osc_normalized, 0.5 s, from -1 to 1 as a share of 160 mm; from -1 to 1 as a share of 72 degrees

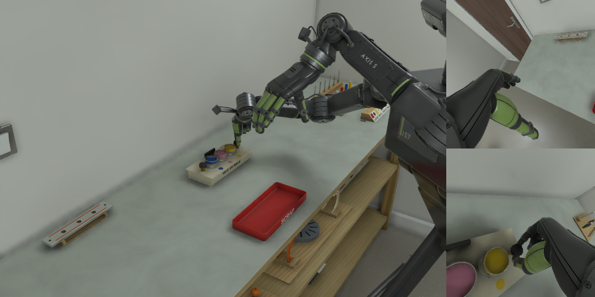R 398 -609 72, 0 -1 -100, -24 -97 1, 11, tips 14 29 124, 15 66 125, 7 44 72, -10 40 64, -21 39 58. L 534 45 450, 0 0 -100, -100 0 0, 96, tips 15 12 123, 21 -106 124, 4 -106 125, -13 -107 122, -28 -104 102. Base. Camera 964 929 885, -28 -84 -46, -95 31 0

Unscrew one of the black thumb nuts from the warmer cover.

[-0.001, 0.001, 0.000, 0.007, 0.002, 0.696, 1.00, 0.003, 0.018, -0.006, 0.000, -0.030, -0.008, 0.001, -0.001, -0.027, 0.001, -0.001, -0.024, -0.003, 0.002, -0.019, -0.007, -0.002, 0.003, 0.000, 0.000, 0.000, -1.00, 0.000, 0.000, 0.000, 0.000, 0.000, 0.000, 0.000, 0.000, 0.000, 0.000, 0.000, 0.000, 0.000, 0.000, 0.000, -0.001, 0.000, -0.001]
